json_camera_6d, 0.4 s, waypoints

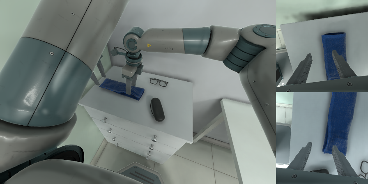R -37 -23 565, -10 64 77, 37 -69 62, 60. L -227 -77 616, 6 62 78, 34 -75 57, 60. Base. Camera 1352, 0 -68 -73
{"right": {"position": [-0.037, -0.023, 0.565], "rotation": [-0.923, -0.348, 0.166, 0.372, -0.689, 0.622], "gripper": 0.060}, "left": {"position": [-0.227, -0.077, 0.616], "rotation": [-0.938, -0.234, 0.257, 0.342, -0.750, 0.566], "gripper": 0.060}, "base": [0.000, 0.000, 0.000]}

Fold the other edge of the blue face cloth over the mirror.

{"done": true}
